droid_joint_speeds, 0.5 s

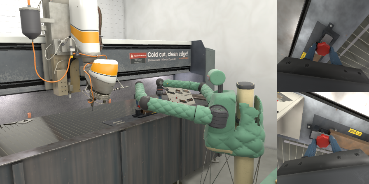R joints 122 75 -109 108 -79 99 30, 668 -523 104, 0 0 -100, -5 100 0, 43. L joints 99 -1 -83 69 95 -99 -32, 816 -258 104, 0 0 -100, 98 -21 0, 43. Torso joints 460. Base. Camera 90 1971 613, 31 -94 -15, -95 -31 -3

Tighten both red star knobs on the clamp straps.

[-0.01, 0.00, 0.00, 0.00, 0.00, 0.00, 2.09, 0.70, -0.04, 0.00, 0.05, 0.00, -0.05, -0.04, -2.08, 0.70, 0.002, 0.000, 0.000, 0.000]
